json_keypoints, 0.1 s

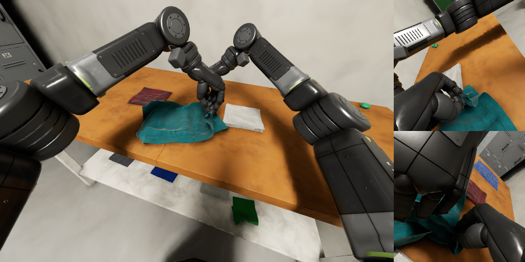R 672 -150 942, 0 -1 -100, 30 95 -1, 0, tips 16 41 125, 19 55 126, 4 50 126, -13 47 122, -27 49 110. L 552 -123 971, 0 0 -100, 10 99 0, 0, tips 16 -46 121, 21 -58 126, 5 -55 125, -13 -51 122, -28 -53 109. Head -10 30. Camera 206 -17 1214, 71 -15 -69, -16 -99 4
{"right": {"points": [672.2, -148.9, 1061.8, 668.6, -159.3, 941.9, 674.7, -140.3, 941.7], "thumb": [15.7, 40.9, 124.8], "index": [19.3, 54.8, 126.2], "middle": [4.3, 50.3, 125.6], "ring": [-12.6, 46.6, 121.8], "little": [-27.2, 48.8, 109.5]}, "left": {"points": [552.3, -122.8, 1091.2, 552.9, -113.1, 971.2, 550.9, -133.0, 971.2], "thumb": [16.5, -45.8, 120.8], "index": [21.1, -58.2, 125.7], "middle": [4.6, -55.2, 124.7], "ring": [-13.1, -51.4, 122.0], "little": [-28.1, -53.2, 109.3]}, "head": [-0.171, 0.519]}

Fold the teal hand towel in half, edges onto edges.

{"right": {"points": [648.5, -145.7, 1059.2, 645.6, -156.2, 939.3, 650.4, -136.8, 939.2], "thumb": [19.8, 74.7, 107.2], "index": [19.6, 34.3, 117.1], "middle": [4.8, 41.3, 120.8], "ring": [-12.6, 47.3, 121.8], "little": [-27.1, 49.2, 109.1]}, "left": {"points": [527.3, -125.7, 1085.2, 527.0, -115.9, 965.1, 526.4, -135.9, 965.2], "thumb": [18.8, -66.2, 110.3], "index": [19.7, -40.2, 118.2], "middle": [4.9, -47.5, 120.7], "ring": [-12.9, -50.5, 121.6], "little": [-27.9, -53.6, 109.3]}, "head": [-0.173, 0.519]}
